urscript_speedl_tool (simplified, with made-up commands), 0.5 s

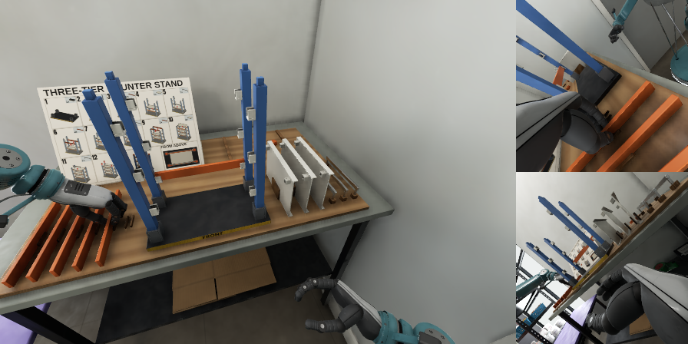R 96 471 165, -98 -2 -21, -21 2 98, 37, tips 16 21 124, 21 73 125, 4 73 125. L -374 425 347, -4 99 13, -96 0 -27, 2, tips 17 -38 123, 21 -56 123, 5 -55 122. Base. Head -16 38. Camera 1279, 0 61 79, 100 0 0

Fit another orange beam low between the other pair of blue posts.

right: speedl(in_tool([0.000, 0.000, 0.000, 0.00, 0.00, 0.00]), a=5)
right: rq_move(157)
right: set_thumb([0.000, 0.000, 0.000])
right: set_index([0.000, 0.000, 0.000])
right: set_middle([0.000, 0.000, 0.000])
left: speedl(in_tool([0.034, -0.007, -0.105, -0.06, -0.08, -0.24]), a=5)
left: rq_move(255)
left: set_thumb([0.000, 0.000, 0.000])
left: set_index([0.000, 0.000, 0.000])
left: set_middle([0.000, 0.000, 0.000])
set_base([0.000, 0.000, 0.000])
set_head([0.00, 0.00])
